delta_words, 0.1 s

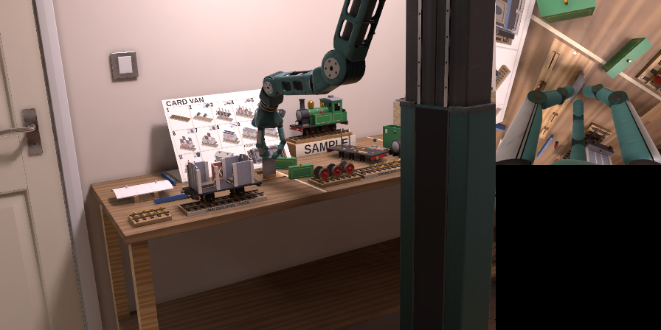R 44 354 1582, -1 100 2, 43 2 -90, 18, tips 0 -17 153, 15 8 153, -16 9 152. Base. Camera 436, -2 24 97, 100 7 0

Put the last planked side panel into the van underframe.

R left 1 down 10 tipaway 0 close 8t500505500i495497500m504498500 B500500500
